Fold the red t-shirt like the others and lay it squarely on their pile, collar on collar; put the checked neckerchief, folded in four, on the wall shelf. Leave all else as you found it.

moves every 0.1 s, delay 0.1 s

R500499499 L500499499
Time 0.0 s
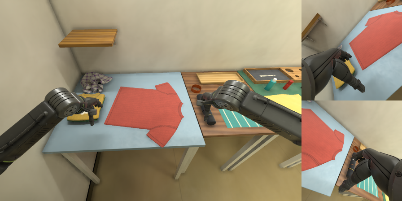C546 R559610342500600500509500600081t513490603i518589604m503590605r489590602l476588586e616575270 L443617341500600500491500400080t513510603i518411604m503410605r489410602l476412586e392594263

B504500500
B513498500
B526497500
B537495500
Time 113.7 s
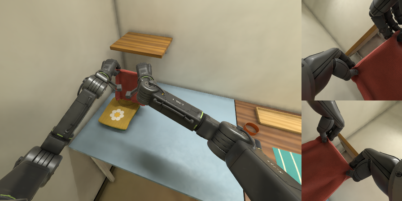C546 R492593384503567574477428566001t512527603i518541605m504542607r489539603l476540591e560590294 L462593392513567573488574434001t514473604i518458605m503459607r490461603l477460592e420606282

R471503516501502500500e464475510 L472503519
R476503514e467475509 L475503517
R481502512e471477507 L479503514500501500500
R488500508e480484504 L487501509
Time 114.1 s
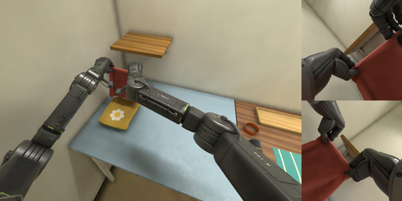C546 R482594390505567574479428566001t512527603i518541605m504542607r489539603l476540591e549584297 L453594399514567573487574434001t514473604i518458605m503459607r490461603l477460592e415600284

Re488490503 L493500504
hold
R501499499
hold
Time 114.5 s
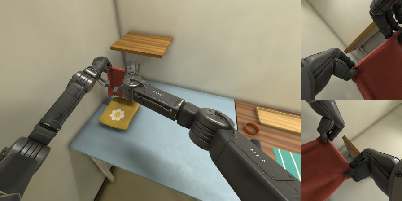C546 R480594392505567574479428566001t512527603i518541605m504542607r489539603l476540591e544580298 L450595401515567573487574434001t514473604i518458605m503459607r490461603l477460592e413598285

hold
hold
hold
hold
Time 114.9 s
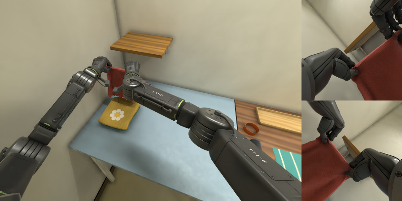C546 R480595392505567574479428566001t512527603i518541605m504542607r489539603l476540591e544579298 L450595401515567573487574434001t514472604i518458605m503459607r490461603l477460592e413598285

R503498498 L503498498
hold
hold
hold
hold
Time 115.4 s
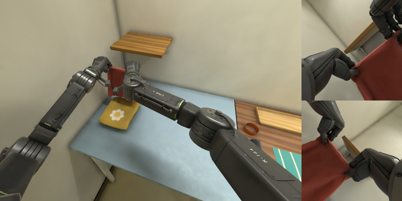C546 R480594392505567574479428566001t512527603i518541605m504542607r489539603l476540591e544580298 L450594401515567573487574434001t514472604i518458605m503459607r490461603l477460592e413598285

hold
hold
hold
hold
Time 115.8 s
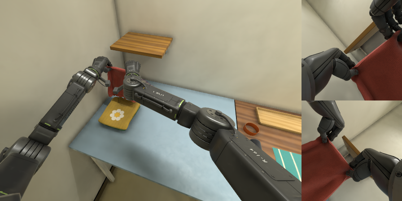C546 R480594392505567574479428566001t512527603i518541605m504542607r489539603l476540591e545580298 L450594401515567573487574434001t514472604i518458605m503459607r490461603l477460592e413598285

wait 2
L501499499
hold
Le505503501
Le513510500
Le522517500
Le530522499
Le536523500
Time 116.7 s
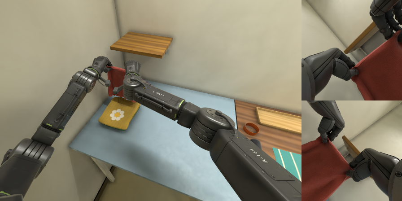C546 R480594392505567574479428566001t512527603i518541605m504542607r489539603l476540591e545580298 L450594401515567573487574434001t514472604i518458605m503459607r490461603l477460592e416600285

L501499499e540521500
Le534516501
hold
L501500498
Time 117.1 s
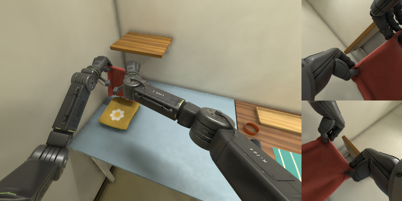C546 R480594392505567574479428566001t512527603i518541605m504542607r489539603l476540591e544579298 L450594401515567572487574434001t514472604i518458605m503459607r490461603l477460592e427607285

hold
hold
hold
hold
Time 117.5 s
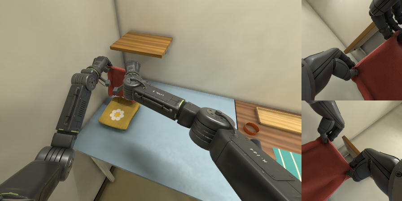C546 R480594392505567574479428566001t512527603i518541605m504542607r489539603l476540591e545579298 L450594401515567573487574434001t514472604i518458605m503459607r490461603l477460592e430608285

R504501502 L503500503
R506503507e495495502 L505502508
R507505511e493491503 L506505512
R507507513e492487503 L507508513
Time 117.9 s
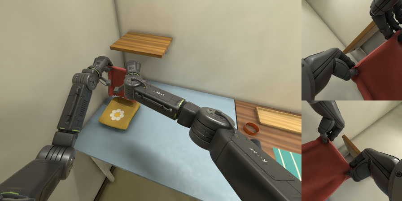C546 R481595393505567574479428566001t512528603i518541605m504542607r489539603l476540591e544579298 L451595403515567573487574434001t514472604i518458605m503459607r490461603l477460592e430608286

R507511511e491489503 L507511511
R506513509e490493500 L506513509
R505518506e487499499 L504518506
R504521504 L502521504
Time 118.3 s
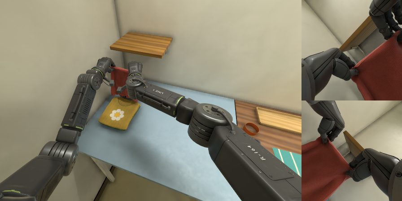C546 R482599397505567574479428566001t512528603i518541605m504542607r489539603l476540591e542576299 L453599406515567573487574434001t514472604i518458605m503459607r490461603l477460592e432606288

R502520500 L501521501
R501516496 L500516497
R498511487 L497511488
R496506479500501500500 L495507480
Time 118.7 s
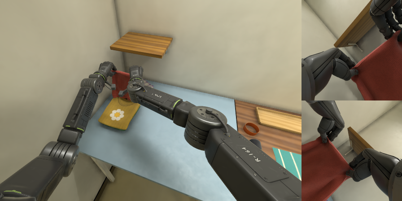C546 R483605398505567574479428566001t512528603i518541605m504542607r489539603l476540591e539578298 L453605407515567573487574434001t514472604i518458605m503459607r490461603l477460592e432606288

R493504472 L492504472
R491503468 L491503468
R491504469 L491503469
R492505471 L492505471
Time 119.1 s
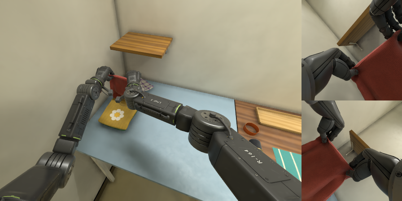C546 R480607390505567574479428566001t512528603i518541605m504542607r489539603l476540591e543581297 L450607399514567573487574434001t514472604i518458605m503459607r490461603l477460592e430611281

R493507474499500501500 L493506475
R494508477 L494508477
R495509479 L494509479499500500500
R495509481499500500500e501505498 L495510480
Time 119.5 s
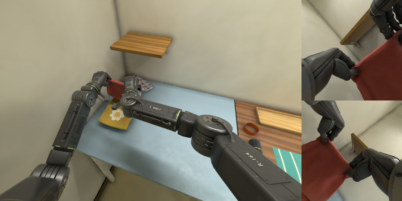C546 R477610382505567574480428567001t512528603i518541605m504542607r489539603l476540591e545585296 L448610391514567573487574434001t514472604i518458605m503459607r490461603l477460592e427615274

R495509482 L495509482
R496509484 L496509484
R497509486 L497508486
R498508488 L497508488
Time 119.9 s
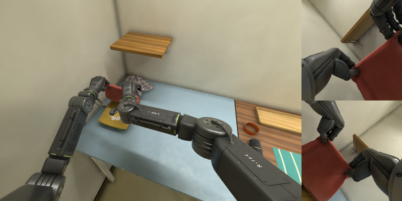C546 R476613377505568573480429567001t512528603i518541605m504542607r489539603l476540591e546586296 L446613386515568572487573433001t514472604i518458605m503459607r490461603l477460592e425617268

R499505491
hold
hold
hold
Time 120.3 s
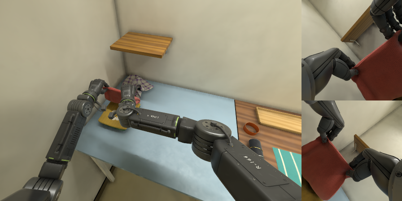C546 R475615375505568573480429567001t512528603i518541605m504542607r489539603l476540591e546588295 L445615384515568572487573433001t514472604i518458605m503459607r490461603l477460592e424618265

hold
L501499498
hold
hold
L501499499
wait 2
R500501496 L500501496
R499505492499500500500 L499504492499500501500
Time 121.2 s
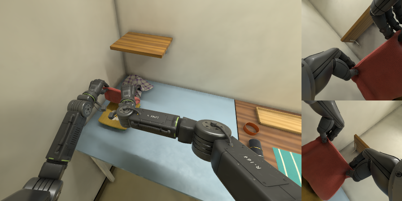C546 R475615375505568573480429567001t512528603i518541605m504542607r489539603l476540591e546588295 L445615384515568572487573433001t514472604i518458605m503459607r490461603l477460592e424618265

R497509488 L497508488499501501500
R496511485 L496511486
R495513483 L495514484
R495515482500501500500 L495516482499501500500
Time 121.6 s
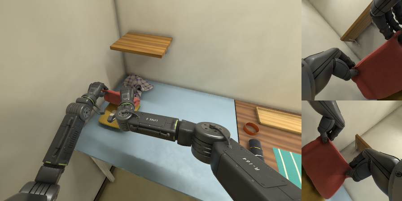C546 R474618371505569573480430568001t512528603i518541605m504542607r489539603l476540591e546590294 L444617381515569571486573433001t514472604i518458605m503459607r490461603l477460592e422619262

R495518481499501500500 L495518481
R495519480 L494519480
R495520479499501501500e493517487 L494520480
R495521479e493518485 L494521480499501500500
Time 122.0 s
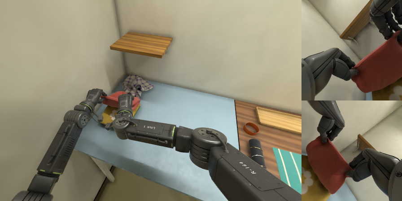C546 R472624366506569572480430569001t512527603i518541605m504542607r489539603l476540591e544593292 L442623375515569571485572432001t514472604i518458605m503459607r490461603l477460592e419619256

R495523479499501500500e492517486 L495522480
R495524480499500500500 L494523480
R494523481499500500500 L495524480499500500500
R494523481e492517483 L495523481
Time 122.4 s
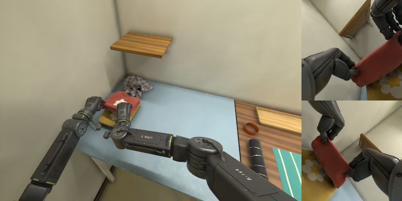C546 R470631360506570571481431570001t512527603i518541605m504542607r489539603l476540591e542599287 L440631369516570570485572432001t514472604i518458605m503459607r490461603l477460592e416619250

R495522482499500500500e492517482 L495523482499500501500
R496522483 L495521483499500501500
R497519484499500500500 L496520484
R497518485 L497518486498500500500
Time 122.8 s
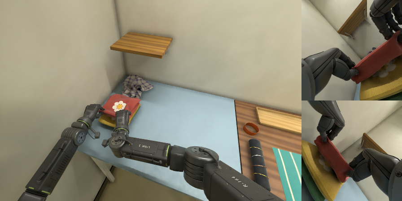C546 R468639354506571571481431570001t512527603i518541605m504542607r489539603l476540591e540604282 L438638363515571569485571431001t514473604i518458605m503459607r490461603l477460592e414619245

R497516487498500500500 L497516487
R497513489 L497513489
R499509492 L498509492
R500505495
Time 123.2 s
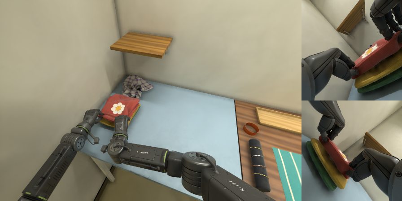C546 R467644351506572569481433571001t512527603i518541605m504542607r489539603l476540591e538607279 L437644360515572568485570430001t514473604i518458605m503459607r490461603l477460592e413619242

hold
hold
Ri496475485
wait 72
R500500498 L500501498
R499501496501500500500 L499501496501500500500
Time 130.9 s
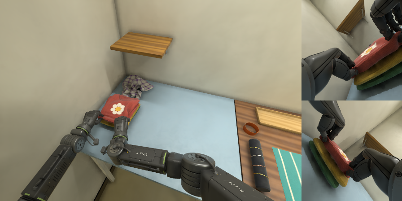C546 R467645350506572569481433571001t512528603i518541605m504542607r489539603l476540591e538607279 L437645359515572568485570430001t514473604i518458605m503459607r490461603l477460592e412618241

R499502494502501500500 L498502494501501500500
R498502493 L498503493502501500500
R498503492502501500500 L498503493502501500500
R498502493502501500500 L498503494502501500500
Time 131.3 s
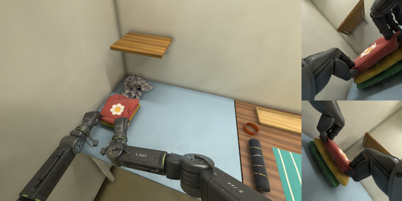C546 R466645349507571570481432571001t512528603i518541605m504542607r489539603l476540591e537607278 L436645358516571569484571431001t514473604i518458605m503459607r490461603l477460592e410618240

R499502495 L499502496
hold
hold
hold
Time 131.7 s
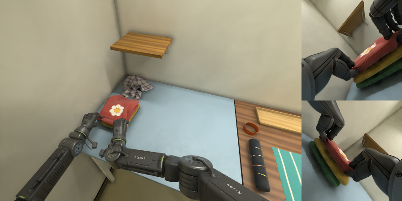C546 R466645348507569572482430569001t512528603i518541605m504542607r489539603l476540591e536608277 L436645357517569570484572433001t514473604i518458605m503459607r490461603l477460592e409617240

R501501499t506536480i496476486 L501501499t504462479i496524486m502515491
Rt504528487i498485492m500492494r500505500l499505501 Lt502471486i497515492m501507494r499496500l499495501
R501501498500499500500t501508498i499503499m500508498r499514501l498513502e502504496 L501500498t500491497i499495500m500492498r499489501l498485501
R501500498t500491502i500516501m500517500r500517500l501518501e502506494 L501500498500499500500t498509501i500484500m500483498r500482501l499478500
R502499497t501488501i500517500m502515499r500515500l501516500e503507493 L501499498t498512501i499482500m501485499r499481500l500484500
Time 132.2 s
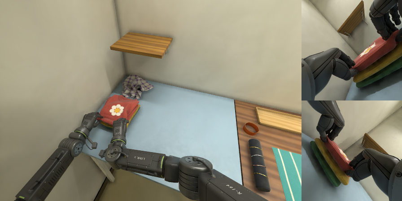C546 R466646347507569572481430569004t512529603i517546606m502546606r488547603l475547593e536608277 L436646357517570570484572432004t514471603i519454606m503453606r489454603l475451593e409617240

Rt501486501i500517498m502515498r502508499l501509499e502506494 L501498497500499500500t498514501i499483498m501485498r501488499l501492499
R502498496500499500500t500488501i500508499m501506499r501506499l501506499 L501498496t499512500i499492499m500494499l502496499
R501499495t500489501i500502500l501504499 L501499495499499500500t499510501i500499500m500498500
R499498493499499501500i500498501m499499501r500503500 L500498493t499509501
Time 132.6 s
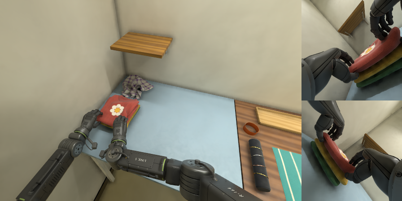C546 R466645347507569572481430569029t513520604i518563605m504562605r490559602l477560592e537610275 L436645356516570570485572432032t512482604i517437605m503438604r489439603l476438592e410617238

R498499490498500500500t500491500 L499497491498499500500t500501501
R497498487498500500500 L497497487498500501500t501496500
R496498485498500500500t501493501 L496496485498500501500
R496496485497500501500t500502501 L495496484497500501500
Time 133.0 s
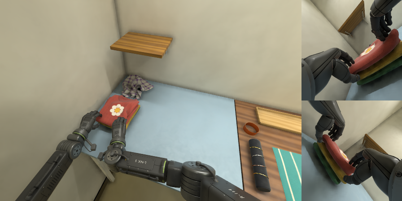C546 R465645344506571570481432570036t512512604i518561606m503561606r490561602l477563591e538611274 L435645353515571569485570430033t512485605i518439605m504439605r490439603l477437592e411618235

R496494485496500501500t500506501 L496494485496500501500t500498500
R496492485495500501500t500506500 L496492485495500501500
R496490485494500500500 L497490485494500501500
R496487485493500500500 L496487485494500502500
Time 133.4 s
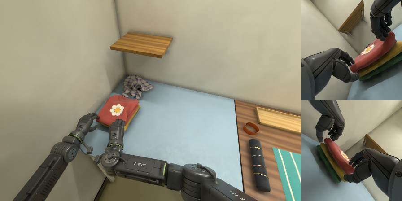C546 R463643339506574567481435573031t513517605i518561606m503561606r490561602l477563591e538612273 L433643348515574565484567427031t513482605i518439605m504439605r490439603l477437592e410617231

R496486486493500501500t500501500 L496486486494500502500
R497489489495500501500 L497489490495500501500e499498492
L499493494
hold
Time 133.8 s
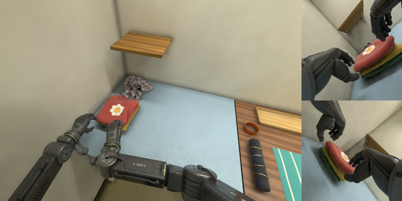C546 R462640335505578562482440578030t513518605i518561606m503561606r490561602l477563591e539613272 L432640344513579560483562423030t513482605i518439605m504439605r490439603l477437592e409616227

hold
hold
hold
Lt504498500i500497500
Lt523488498i501481499m500489503r500496500
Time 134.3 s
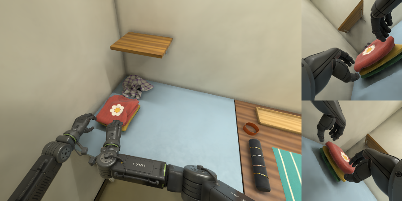C546 R462640335505579561482440578030t513518605i518561606m503561606r490561602l477563591e538613272 L432639344513579560483561423030t513482605i518439605m504439605r490439603l477437592e409616227

R501499499 Lt540470488i502462493m500468502r499484502l497493499
Lt540455474i504453484m500451493r497459494l494480495
Lt520447463i503463481m500449482r496447482l491468487
Lt498455466i502479485r497460482l493472486
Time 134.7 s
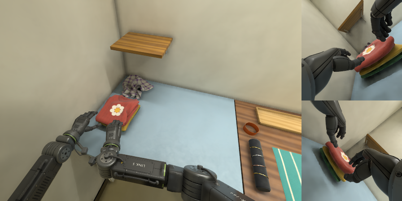C546 R462640335505579561482440578030t513518605i518561606m503561606r490561602l477563591e538613272 L432639344513579560483561423038t556449590i521397597m503400605r488412603l473425590e409616227

Lt488473480i501491492l495479485
Lt493490492i501493493m500492493r500494494l498490491
Lt493497500m500495495r500497496l499495495
R506497497 Lt497498500m500496496r500497496l500498497
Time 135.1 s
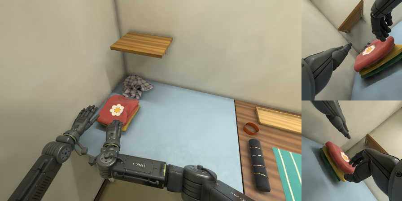C546 R462640335505579561482440578030t513518605i518561606m503561606r490561602l477563591e538613272 L432639344513579560483561423024t550414563i522381583m503375589r486381586l467398573e409616227

R515492492499500502500 Lm500498498
R525487488499500504500 Lr500498498
R534484485499500505500
R540482484499500506500e541513488 L505499501
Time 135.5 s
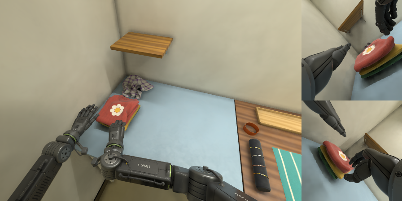C546 R467637332503579561483441579030t513518605i518561606m503561606r490561602l477563591e543614272 L432639344514579560483561423025t547413563i523379581m503372586r485378582l467397571e409616227

R546481485499501506500e543517478 L510499506500501501500
R549480486498501507500e542520468 L516499512499502501500
R552481487498501507500e541520461 L521499516498503501500
R554483489498500506500e541517458 L525499518498504501500
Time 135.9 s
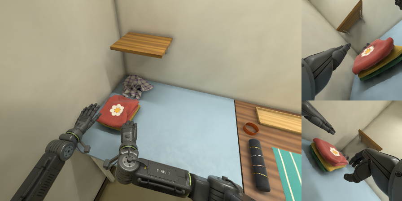C546 R480631328497581559487441580030t513518605i518561606m503561606r490561602l477563591e556619266 L435640346514579559482561423025t547413563i523379581m503372586r485378582l467397571e410617229

R556486491497498504500e541513459 L527499519498504501500
R557488495496496501500e544506467 L528500518497504501500
R558489500495494500500 L529500518497504501500
R558490505494494499500 L528501517497504501500
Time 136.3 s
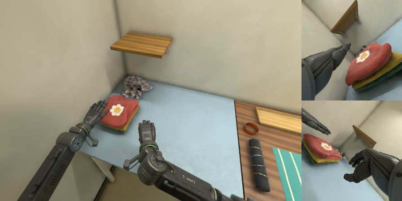C546 R497627326492583555487444582030t513518605i518561606m503561606r490561602l477563591e569624254 L443640353515581556478558422025t547413563i523379581m503372586r485378582l467397571e414620237

R558490510494494499500 L529501515497505501500
R557491514494494498500 L528501512497505501500
R556492517494494498500e556470506 L527503508497505501500
R553493519495494499500e552467507 L526506504497505501500
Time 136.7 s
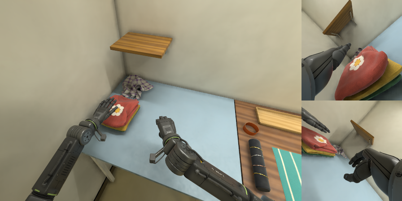C546 R515625329490587548481450585030t513518605i518561606m503561606r490561602l477563591e586619252 L452641357517583552473555421025t547413563i523379581m503372586r485378582l467397571e417621244

R549494520495494499500 L526511502498506501500
R544496520495495499500 L525515500498506500500
R539497519496496499500 L523519499498506500500
R530498516497497499500 L517521498498505500500
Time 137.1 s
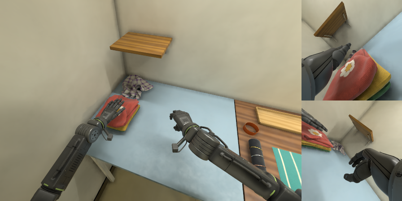C546 R530623335488590543475456586030t513518605i518561606m503561606r490561602l477563591e602609254 L460644358520585549468553421025t547413563i523379581m503372586r485378582l467397571e420622248

L511520498
L505519499499502500500
R502499500 L502518499
L500517499
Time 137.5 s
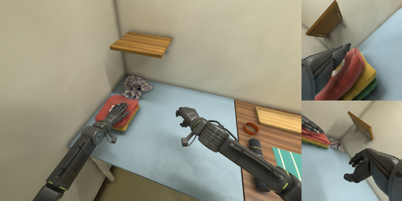C546 R536623338488591541473458586030t513518605i518561606m503561606r490561602l477563591e607603254 L464651358521586547465551422025t547413563i523379581m503372586r485378582l467397571e420622250

L500516499
L500515499
L500513499
L500513499
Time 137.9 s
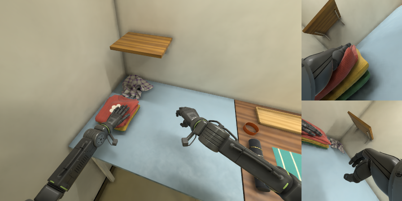C546 R536623338488591541473458586030t513518605i518561606m503561606r490561602l477563591e607603254 L464656358521586547465551422025t547413563i523379581m503372586r485378582l467397571e420622250

L500511499
L499509499
hold
hold
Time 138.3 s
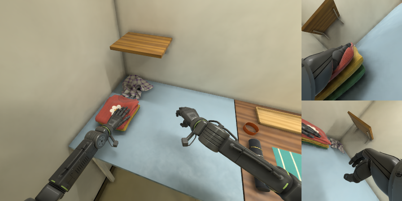C546 R536623338488591541473458586030t513518605i518561606m503561606r490561602l477563591e607603254 L464660358521586547465551422025t547413562i523379581m503372586r485378582l467397571e420622251

L500502499
Lt499500500
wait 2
Lr499501501
R499499500 Lt501500500
R498500500
Lt501500500
hold
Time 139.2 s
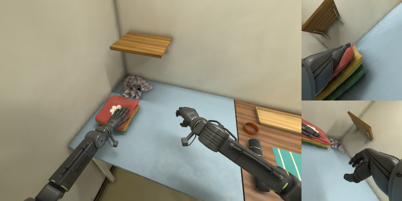C546 R536623339488591541473458586030t513518605i518561606m503561606r490561602l477563591e607603255 L464660358521586546465551422024t547413562i523379581m503372586r485378582l467397571e420622251

Lr500501501
Lt501501500
hold
Lt500500501
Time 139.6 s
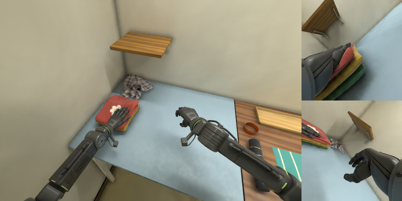C546 R536623339488591541473458586030t513518605i518561606m503561606r490561602l477563591e607604255 L464660358521586547465551422025t547413562i523379581m503372586r485379582l467397571e420622251

hold
Lr501500500
hold
L500501499
L500493499
L500481499
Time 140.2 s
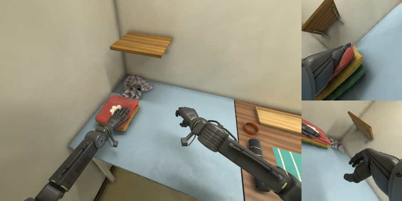C546 R536623339488591541473458586030t513518605i518561606m503561606r490561602l477563591e607604255 L464660358521586546465551422025t547413563i523379581m503372586r486378582l467397571e420622251

L500468499
R500499499 L500458499t499499500
L501454499500501501500r499500500
L503452500499501501500
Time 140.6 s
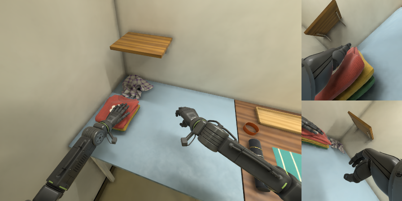C546 R536623339488591541473458586030t513518605i518561606m503561606r490561602l477563591e607604255 L464650358521586546465551421025t547413563i523379581m503372586r486379582l467397571e420622250

L506452503498502502500
L511452505497502502500t501500500e506497519
L517453508496502502500e510497525
L522456509496502502500e514497530
